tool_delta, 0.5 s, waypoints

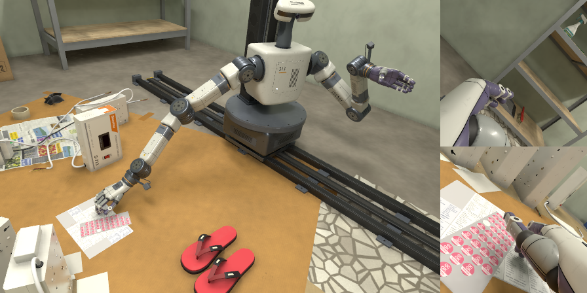R -400 953 899, -24 95 -21, -73 -32 -61, 0, tips 65 95 80, 23 80 105, 4 91 125, -13 78 106, -32 68 91. L 722 373 1108, -17 7 -98, -98 4 17, 96, tips 15 12 123, 21 -106 124, 4 -106 125, -13 -107 122, -28 -104 102. Base. Camera 962, 4 55 84, 100 -7 0

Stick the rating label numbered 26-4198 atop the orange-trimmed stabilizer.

R500495507500500500500t499501500i500500500m500500500r500500500l500500500 L500500500 B500500500
